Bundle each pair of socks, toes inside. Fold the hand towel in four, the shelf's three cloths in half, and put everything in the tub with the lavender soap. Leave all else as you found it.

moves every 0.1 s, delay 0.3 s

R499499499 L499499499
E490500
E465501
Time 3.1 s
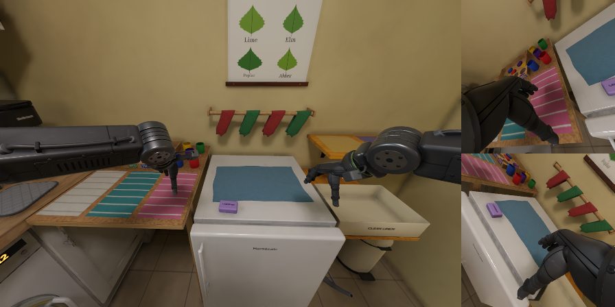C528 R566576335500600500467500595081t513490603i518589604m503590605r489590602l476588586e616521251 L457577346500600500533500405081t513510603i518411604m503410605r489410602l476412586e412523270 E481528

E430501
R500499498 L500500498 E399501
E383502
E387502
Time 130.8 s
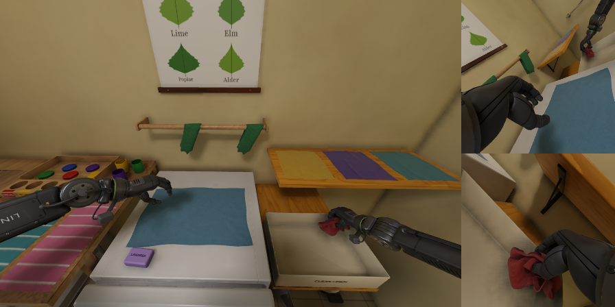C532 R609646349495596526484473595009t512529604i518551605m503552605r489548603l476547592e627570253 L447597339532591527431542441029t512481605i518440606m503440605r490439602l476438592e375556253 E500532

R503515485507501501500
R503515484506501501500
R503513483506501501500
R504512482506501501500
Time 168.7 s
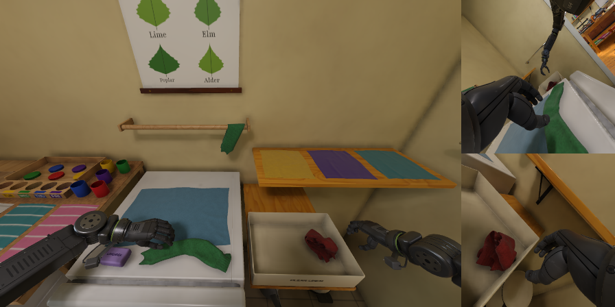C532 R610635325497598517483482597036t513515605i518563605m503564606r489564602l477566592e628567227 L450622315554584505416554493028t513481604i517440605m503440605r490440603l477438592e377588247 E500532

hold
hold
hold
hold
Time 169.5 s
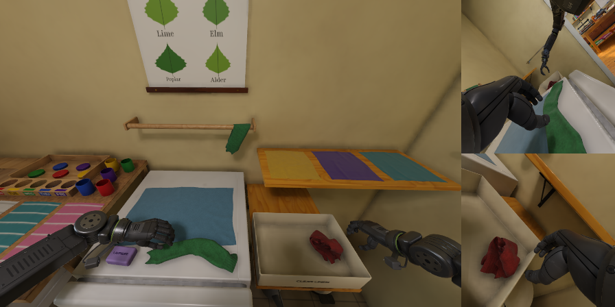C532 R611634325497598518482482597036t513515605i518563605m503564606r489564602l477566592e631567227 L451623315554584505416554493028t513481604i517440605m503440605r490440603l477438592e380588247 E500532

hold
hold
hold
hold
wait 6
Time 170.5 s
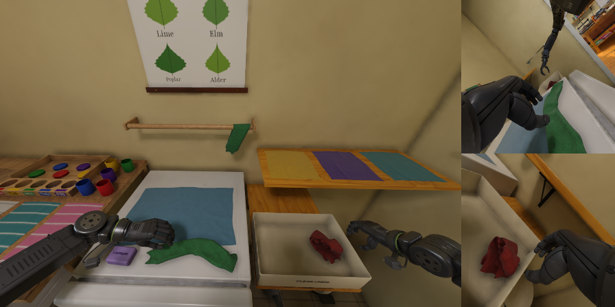C532 R611634325497598518482482597036t513515605i518563605m503564606r489564602l477566592e631567227 L451623315554584505416554493028t513481604i517440605m503440605r490440603l477438592e379588247 E500532

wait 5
B500501500
B500503500
B500505501
B500506501
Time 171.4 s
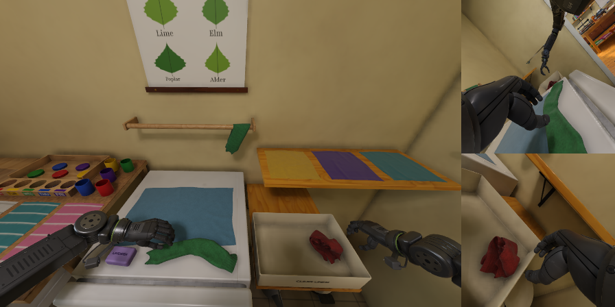C532 R611634325497598517482482597036t513515605i518563605m503564606r489564602l477566592e631567227 L451623315554584505416554493028t513481604i517440605m503440605r490440603l477438592e379588247 E500532

B500505500
B500498499 E493503
E473513
E442529
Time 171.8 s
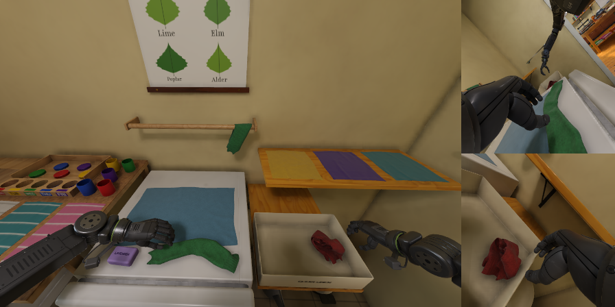C532 R611634325497598517482482597036t513515605i518563605m503564606r489564602l477566592e631567227 L451623315554584505416554493028t513481604i517440605m503440605r490440603l477438592e380588246 E500532

E407546
E377561
E357571
E348576
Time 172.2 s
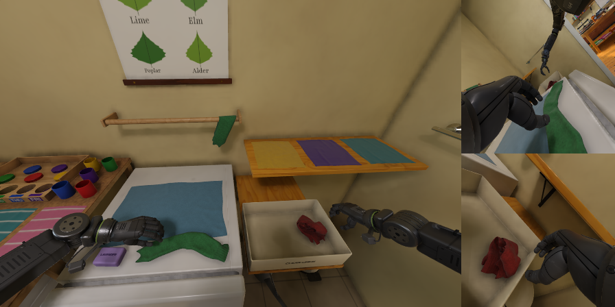C535 R597633339495598517470482594036t513515605i518563605m503564606r489564602l477566592e629566244 L440621308553584512418554482028t513481604i517440605m503440605r490440603l477438592e377587231 E492535

E350575
E365568
E391555
E426537
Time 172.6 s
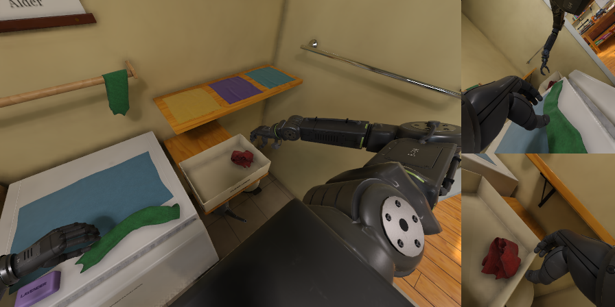C552 R521626376487598511423482562036t513515605i518563605m503564606r489564602l477566592e600560315 L406615264538584539442554440028t513481604i517440605m503440605r490440603l477438592e397581165 E459552

hold
hold
hold
hold
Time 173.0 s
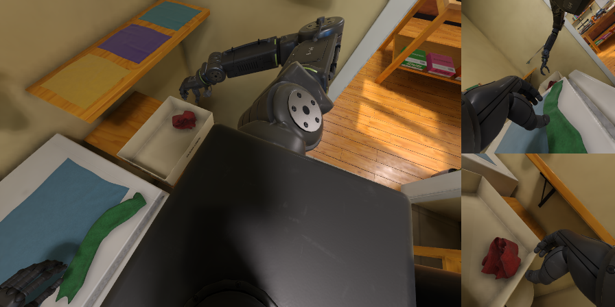C565 R454622373483598504404482521036t513515605i518563605m503564606r489564602l477566592e552556354 L402612221516584552475554420028t513481604i517440605m503440605r490440603l477438592e438577129 E432565

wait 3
E507497
E527488
E558474
E592458
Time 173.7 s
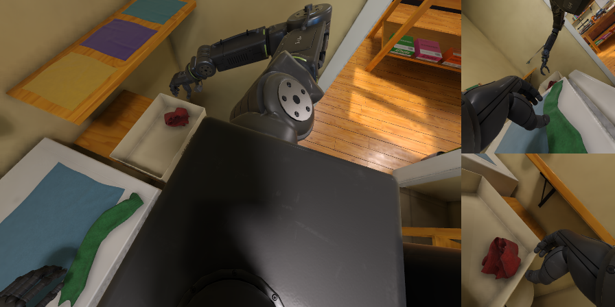C566 R451622372483598504403482519036t513515605i518563605m503564606r489564602l477566592e549556355 L402611219515584552476554419028t513481604i517440605m503440605r490440603l477438592e440577128 E431566

E622444
E643434
E653430
E650431
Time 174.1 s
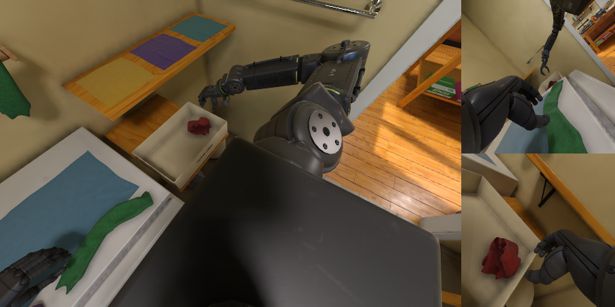C558 R496625379485598509414482548036t513515605i518563605m503564606r489564602l477566592e584558332 L402614249531584545453554431028t513481604i517440605m503440605r490440603l477438592e410579150 E449558

E635438
E609450
E574466
hold
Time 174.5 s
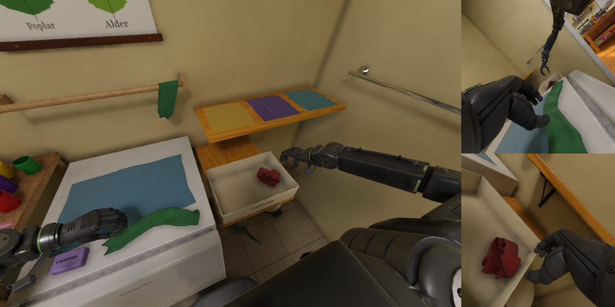C543 R574629357492598516452482586036t513515605i518563605m503564606r489564602l477566592e624563270 L426618295550584522423554466028t513481604i517440605m503440605r490440603l477438592e380584208 E481543

hold
hold
hold
hold
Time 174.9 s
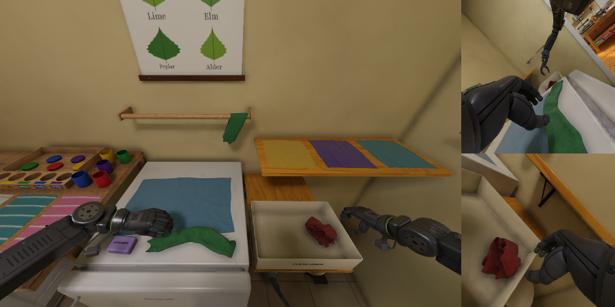C535 R610633326497598517481482597036t513515605i518563605m503564606r489564602l477566592e631566229 L450622314554584506416554492028t513481604i517440605m503440605r490440603l477438592e379587245 E499535

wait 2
L503490510499493501500
L506480522499486502500
L509472531499480503500
L510469533499478504500
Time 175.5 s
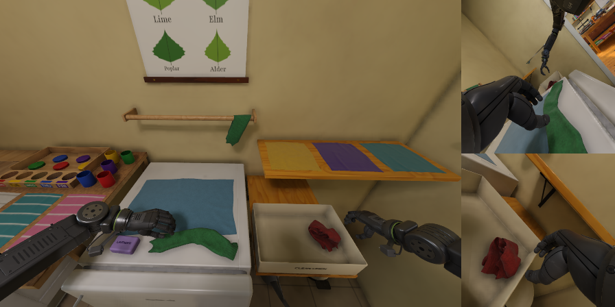C535 R611633325497598517482482597036t513515605i518563605m503564606r489564602l477566592e631566227 L451622315554584505416554492028t513481604i517440605m503440605r490440603l477438592e379587247 E500534

L510470533498478504500
L510471532498478504500
L510473532498478503500
L510474531499477503500
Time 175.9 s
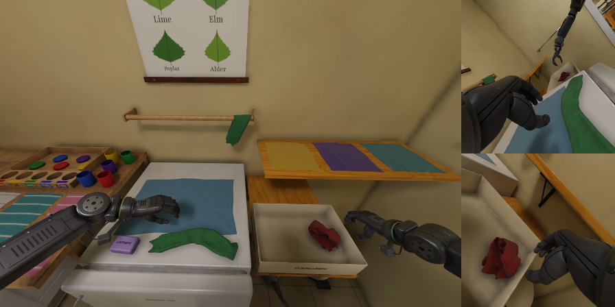C535 R611633325497598517482482597036t513515605i518563605m503564606r489564602l477566592e631566227 L454613325548586514418550473028t513481604i517440605m503440605r490440603l477438592e379585249 E500534

L510476530499478503500
L510477529499478503500
L509479529499478502500
L508481529499478501500
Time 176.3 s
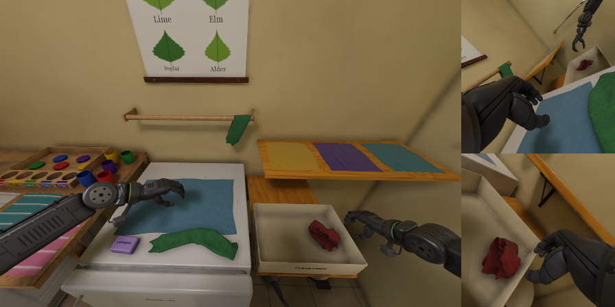C535 R611633325497598517482482597036t513515605i518563605m503564606r489564602l477566592e631566227 L457605337540589523425546452028t513481604i517440605m503440605r490440603l477438592e379581255 E500534

L507483528500480496500
L506485528500481490500
L505487528500483486500
L504488528500483485500
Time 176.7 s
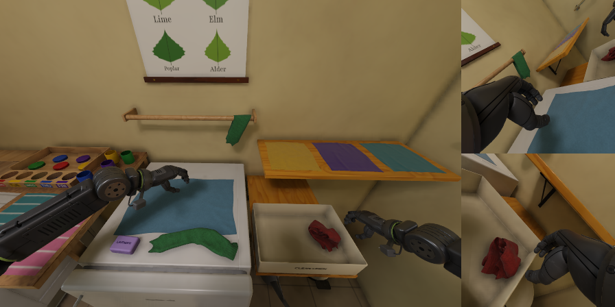C535 R611633325497598517482482597036t513515605i518563605m503564606r489564602l477566592e630566227 L460597348531590531441544432028t513481604i517440605m503440605r490440603l477438592e383581264 E500534

L504488527500483485500
L505488527500483485500
L505489527500483484500
L505490526500484484500
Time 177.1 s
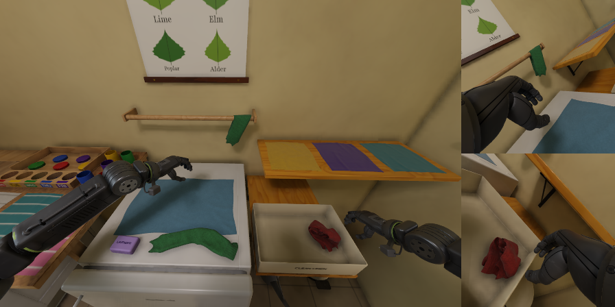C535 R611633325497598517482482597036t513515605i518563605m503564606r489564602l477566592e631566227 L461594357537585536460550424028t513481604i517440605m503440605r490440603l477438592e387585268 E500534

L504491525500484484500
L504492524500484485500
L504493523500483485500
L504493522500483485500
